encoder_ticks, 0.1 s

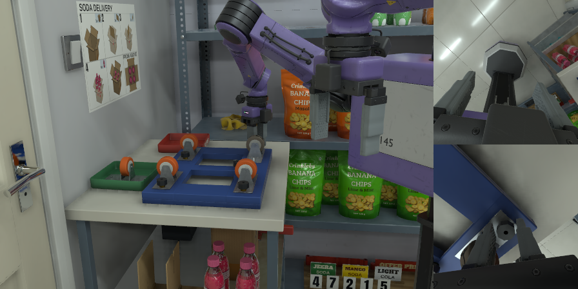R joints 128 20 -87 124 85 -67 137, 87 -592 59, 0 0 -100, -97 -26 0, 34. L joints 143 29 72 112 104 101 -138, 356 47 265, 0 0 -100, 0 -100 0, 94. Torso joints 733. Base. Camera 822 514 447, -45 -85 -28, -88 48 -3
3505,2280,1062,3462,3019,1282,3602,34,3675,2377,2863,3325,3236,3201,475,94,733,0,0,2048

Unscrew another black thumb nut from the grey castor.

3505,2279,1063,3462,3019,1282,3599,0,3675,2376,2863,3325,3236,3201,475,94,733,0,0,2048
